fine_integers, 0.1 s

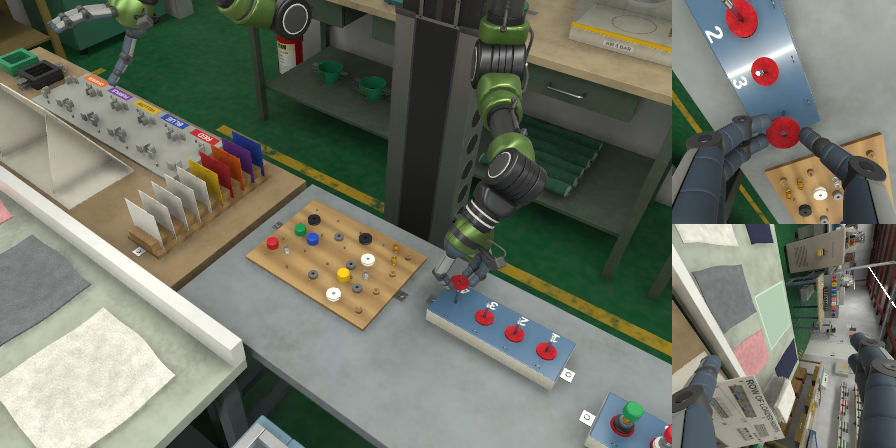R 648 -363 402, 87 -22 -44, 43 -11 90, 126, tips 0 -75 146, 12 74 147, -12 74 147. L 462 383 93, 0 0 -100, 88 -47 0, 27, tips 0 23 145, 12 -20 146, -12 -22 147. Base. Camera 1138 626 897, -56 -45 -69, -61 79 -1
64847,-36285,40186,16774,13103,8183,12610,0,-7485,14559,1152,7368,14672,-1151,7368,14672,46171,38267,9311,-26912,-16150,-48,2745,0,2333,14524,1152,-2042,14618,-1151,-2202,14667,0,0,0

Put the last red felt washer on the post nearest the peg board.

64848,-36288,40183,16772,13104,8182,12610,0,-7483,14560,1151,7360,14675,-1152,7360,14675,46121,38421,8576,-26909,-16148,-44,1179,0,1538,14325,1151,-1494,14518,-1151,-1503,14468,5,-1,0
